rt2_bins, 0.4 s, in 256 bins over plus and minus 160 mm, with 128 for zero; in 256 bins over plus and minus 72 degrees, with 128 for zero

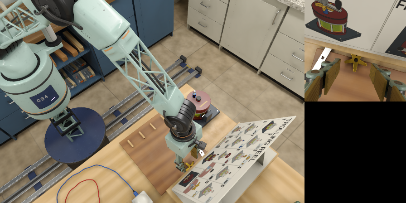R 904 315 66, 17 2 -99, 11 -99 0, 70. Camera 1101 30 1056, -45 31 -83, 65 75 -7

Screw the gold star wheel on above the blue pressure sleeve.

0 128 128 125 128 128 128 154
